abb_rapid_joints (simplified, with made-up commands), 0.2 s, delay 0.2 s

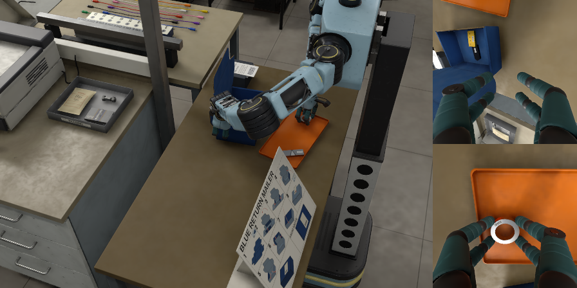R joints 31 41 -108 113 20 -68 20, 158 -124 19, 0 0 -100, 22 98 0, 30, tips 18 -23 131, 19 23 131, -19 24 131, -19 -24 131. L joints 87 67 -123 116 84 -35 -43, 404 191 196, 14 -42 -90, 2 91 -42, 35, tips 19 26 131, 19 -26 131, -19 -26 131, -19 26 131. Torso joints 888. Base. Camera -50 1432 1491, 25 -64 -72, -94 -33 -4
T_ROB_R: MoveAbsJ [31.3,40.8,-108.4,113.4,19.9,-67.9,19.5], v10, fine, tool0;
T_ROB_R: g_MoveTo 29.6;
T_ROB_R: Set_thumb [18.4,-22.6,131.1];
T_ROB_R: Set_index [18.6,23.1,130.7];
T_ROB_R: Set_middle [-18.6,24.2,130.9];
T_ROB_R: Set_ring [-18.6,-24.4,131.1];
T_ROB_L: MoveAbsJ [87.5,66.6,-122.6,116.2,84.1,-34.8,-42.7], v10, fine, tool0;
T_ROB_L: g_MoveTo 35.4;
T_ROB_L: Set_thumb [18.6,26.1,130.8];
T_ROB_L: Set_index [18.6,-25.6,130.8];
T_ROB_L: Set_middle [-18.6,-25.5,130.8];
T_ROB_L: Set_ring [-18.6,25.7,131.1];
Set_torso [887.9];
Set_base [0.0,0.0,0.0];

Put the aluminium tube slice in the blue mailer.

T_ROB_R: MoveAbsJ [31.2,40.7,-108.4,113.0,20.0,-67.4,19.5], v10, fine, tool0;
T_ROB_R: g_MoveTo 11.1;
T_ROB_R: Set_thumb [18.4,-12.5,127.8];
T_ROB_R: Set_index [18.6,8.1,126.0];
T_ROB_R: Set_middle [-18.6,8.3,126.1];
T_ROB_R: Set_ring [-18.6,-9.0,126.3];
T_ROB_L: Set_thumb [18.6,26.3,130.9];
T_ROB_L: Set_index [18.6,-25.9,130.9];
T_ROB_L: Set_middle [-18.6,-26.5,130.9];
T_ROB_L: Set_ring [-18.6,26.0,131.2];
